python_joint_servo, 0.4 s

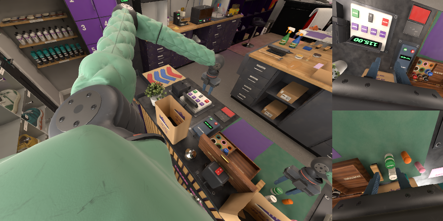R joints 79 43 -110 104 -87 74 60, 636 -193 974, -34 1 -94, -3 -100 0, 44. L joints 105 64 -124 109 89 -68 43, 703 429 1133, 0 0 -100, 0 -100 0, 40. Torso joints 939. Base. Head 55 50. Camera 110 65 1693, 36 53 -77, 82 -57 -1
right.servo_j([1.374, 0.759, -1.925, 1.809, -1.521, 1.286, 1.051])
right.gripper.move(0.044)
left.servo_j([1.827, 1.126, -2.170, 1.907, 1.551, -1.185, 0.753])
left.gripper.move(0.040)
torso.move(0.939)
base.move(0.000, 0.000, 0.000)
head.move(0.959, 0.872)

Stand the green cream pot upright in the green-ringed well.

right.servo_j([1.367, 0.768, -1.928, 1.799, -1.529, 1.282, 1.035])
